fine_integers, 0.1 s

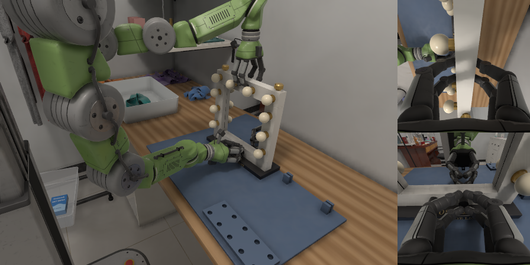R 605 -32 845, 95 5 -29, 6 -100 0, 0, tips 18 -9 145, 18 6 145, -18 7 145, -18 -7 146. L 646 3 1105, 6 -1 -100, 100 5 6, 26, tips 19 24 144, 18 -19 144, -18 -19 144, -18 24 145. Base. Camera 40 -646 1391, 46 74 -50, 86 -52 2
60452,-3233,84542,-25024,-728,-18485,0,1797,-899,14525,1842,608,14503,-1842,749,14540,-1842,-681,14559,64551,336,110515,21311,22447,507,2641,1853,2354,14434,1842,-1887,14354,-1842,-1880,14367,-1842,2366,14499,0,0,0

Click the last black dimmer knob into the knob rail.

60837,-3163,84473,-25040,-728,-18462,0,1797,-544,14351,1842,140,14218,-1842,143,14212,-1842,-175,14230,64433,427,108941,21398,22548,399,1180,1841,-1617,12176,1842,2977,10818,-1842,2969,10966,-1842,-2933,10803,24,7,1
